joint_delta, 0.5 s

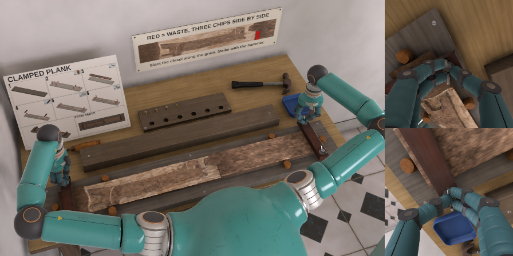R joints 86 106 -52 101 104 -90 -46, 462 -466 63, -1 -1 -100, 41 91 -2, 0, tips 0 -4 142, 12 8 146, -12 11 146. L joints 91 105 -57 99 -77 91 -11, 470 466 59, -2 2 -100, 86 -51 -3, 3, tips 0 10 145, 12 -11 147, -12 -8 145. Torso joints 332. Base. Camera -489 307 1376, 61 -20 -77, -30 -95 0

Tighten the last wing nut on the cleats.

R490500508499501500836500t500520488i500479489m500476488 L482501518501501500164497t500472482i500526485m500517491 B500500500
